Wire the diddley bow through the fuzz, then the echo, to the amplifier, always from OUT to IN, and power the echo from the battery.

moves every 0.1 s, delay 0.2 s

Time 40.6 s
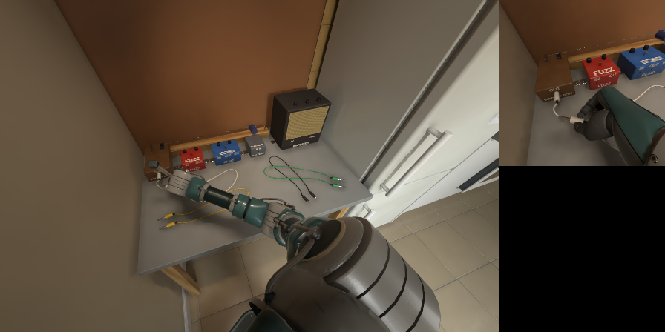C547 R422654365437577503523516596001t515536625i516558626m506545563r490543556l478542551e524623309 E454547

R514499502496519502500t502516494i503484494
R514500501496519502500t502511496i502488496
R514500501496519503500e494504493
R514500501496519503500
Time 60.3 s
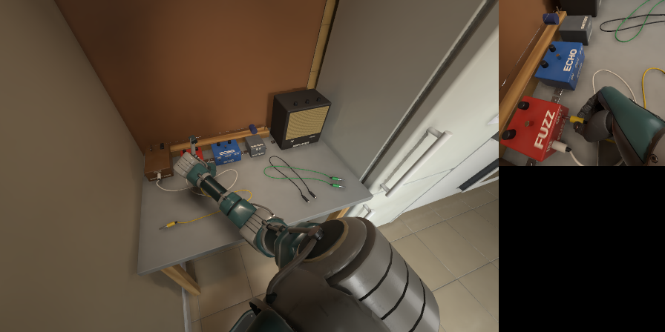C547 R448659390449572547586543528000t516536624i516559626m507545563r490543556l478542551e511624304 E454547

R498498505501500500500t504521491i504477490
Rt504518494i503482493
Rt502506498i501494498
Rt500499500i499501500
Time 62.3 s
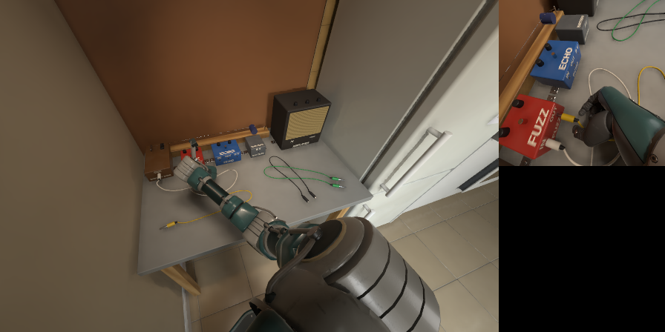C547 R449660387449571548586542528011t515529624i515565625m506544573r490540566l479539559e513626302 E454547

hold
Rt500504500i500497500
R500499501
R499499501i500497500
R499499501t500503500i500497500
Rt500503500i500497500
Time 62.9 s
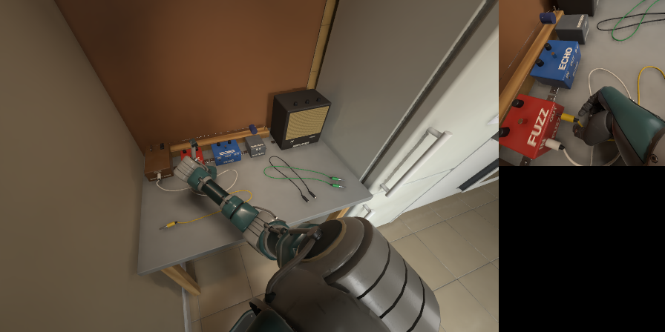C547 R449660387449572548586543529007t515532624i515563625m506544574r490540566l479539559e513626302 E454547

Ri500496500
Rt500503500i500496500
R500499499t500503500i500496500
Rt500503500i500496500
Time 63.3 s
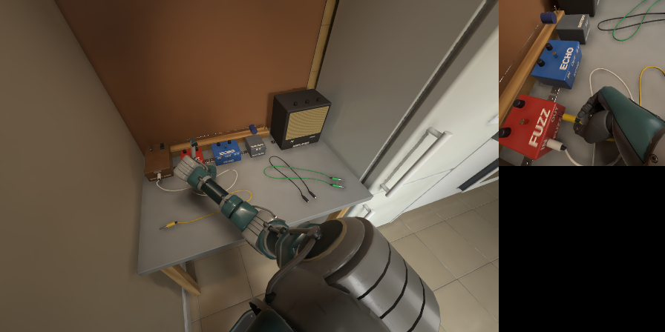C547 R449660387449572548586543529002t515535624i516560625m506544574r490540566l479539559e513626302 E454547

R500499500t500504500i500496500
R499499501t500504500i500501500
R498498502t500505500
R497498503t501506500
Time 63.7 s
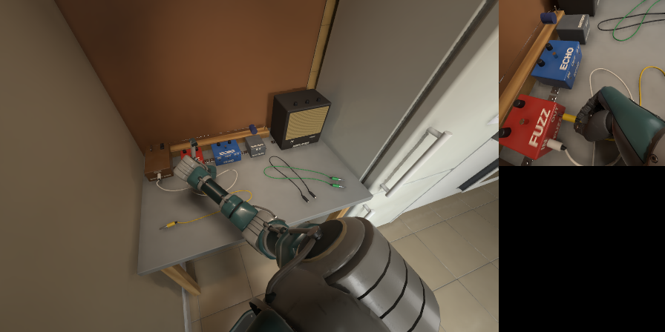C547 R449660387449572548586543529000t515537624i516556626m506544574r490540566l479539559e512626303 E454547

R497498504t502507497i502490497m500500499r500500499
R497498505t502507497i502488497m500500498r500500498l500500499
R497498507m500500497l500501498
R496498507r500500498
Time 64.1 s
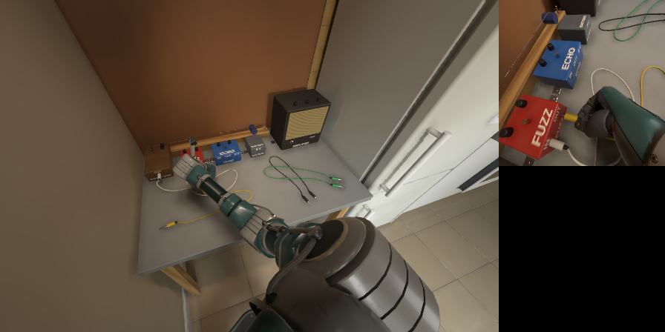C547 R448660389449572547586542528000t514540625i516559626m506544574r490540566l479539559e511625304 E454547

R495498508m500500498
R495498509
R494497511
R495498509
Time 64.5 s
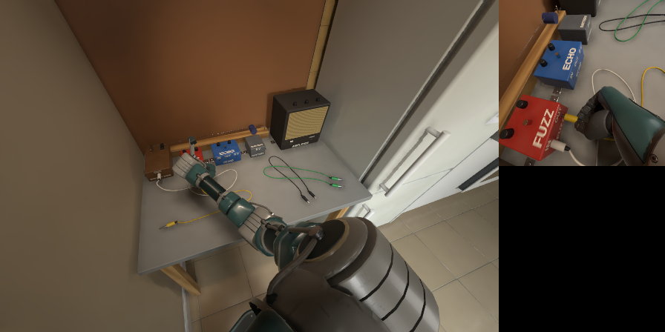C547 R447660390449572547586542528000t513539624i516557626m506544571r490540563l479540557e509624305 E454547

R495497507
R495498507
hold
R496498506t502506498i501492497
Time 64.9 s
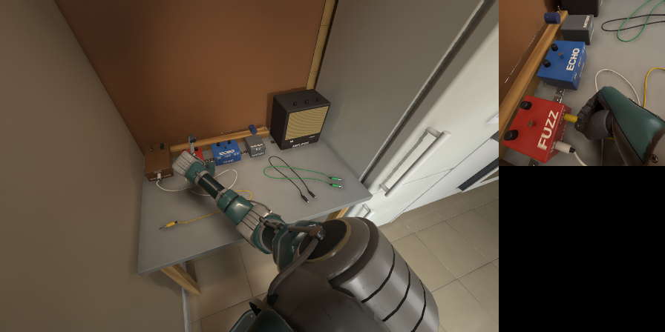C547 R446660392450572547586542528000t514539624i516557626m506544571r490540563l479540557e508623306 E454547

R497498504t502499499i501498498m500500501r500500501l500499501
R499499502t502492500i500505499m500500502r500500502l500500501
R501500499t501490501i499507500m500500502l500500502
R502500497t501490501i499507500m500500502r500500502
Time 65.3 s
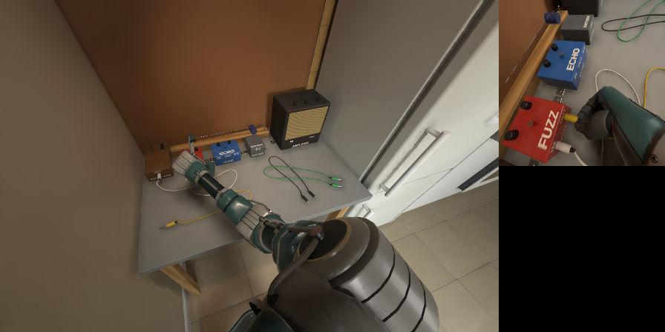C547 R446660392449572547586542528000t514539624i516558626m506544571r490540563l479540558e508623306 E454547

R502499495t500495500
Rt500499500i500501500l501499500
hold
Rm500499501
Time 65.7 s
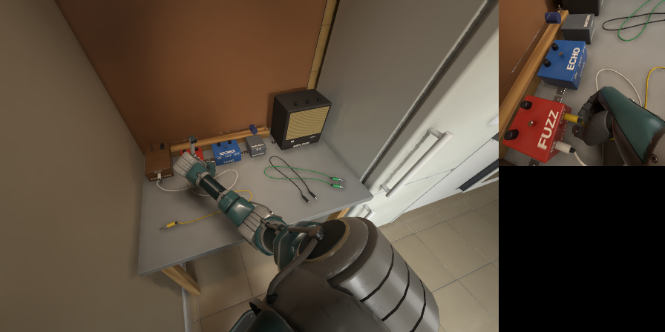C547 R447660391449572547586543529012t515528625i515565625m506544574r490540566l478540559e510624304 E454547

hold
R500498498t500499500i500501500
R502491492500498499500
R504483486500495499500
R505480481501489498500
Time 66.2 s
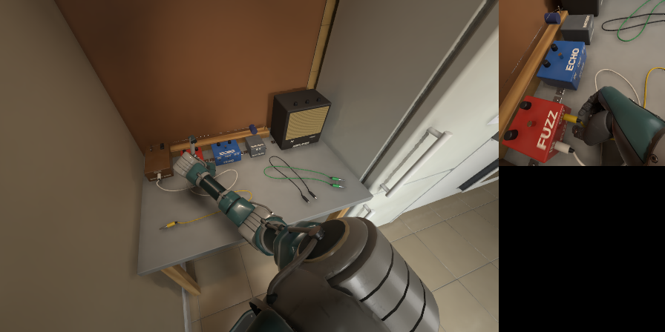C547 R447660391449572548586543529011t515529625i515565625m506543575r490540566l479539559e510624304 E454547

R504481479502484497500
R501488476502482496500e526506498
R497494474502481496500
R494499473503480496500
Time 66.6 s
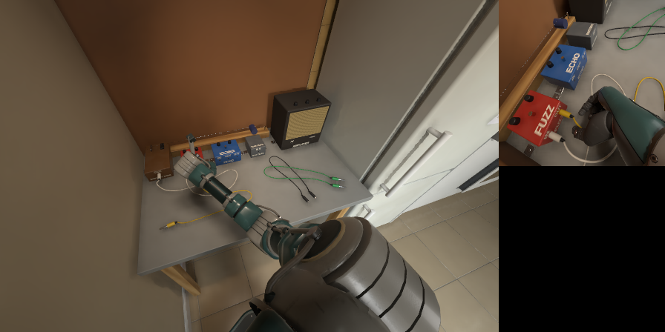C547 R449653384445573541582540541012t515528625i515566625m506543575r490540566l479539559e517627302 E454547

R493500473503480496500
R493500474503480496500
R493500474503480497500
R493501474504481498500e522500499
